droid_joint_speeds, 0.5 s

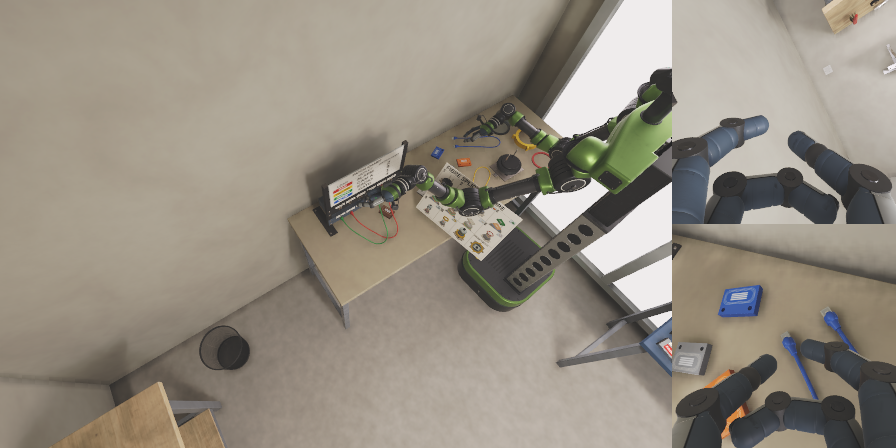R joints -7 16 85 68 -87 60, 621 16 921, 43 54 -72, 50 -81 -31, 0, tips 0 -14 147, 12 22 147, -12 -22 98. L joints 52 48 87 -61 -55 -87, 481 900 1362, 41 87 -27, -70 49 52, 0, tips 0 12 145, 12 -21 147, -12 22 97. Torso joints 648. Base. Camera -38 1344 2552, 38 -24 -89, -60 -80 -5

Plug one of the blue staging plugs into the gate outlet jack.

[-0.01, 0.02, -0.14, 0.00, 0.03, -0.09, 1.00, 0.000, 0.000, 0.000, 0.000, 0.000, 0.000, 0.000, 0.000, 0.000, 0.00, 0.00, 0.00, 0.00, 0.00, 0.00, 1.00, 0.000, 0.000, 0.000, 0.000, 0.000, 0.000, 0.000, 0.000, 0.000, 0.000, 0.000, 0.000, 0.000]
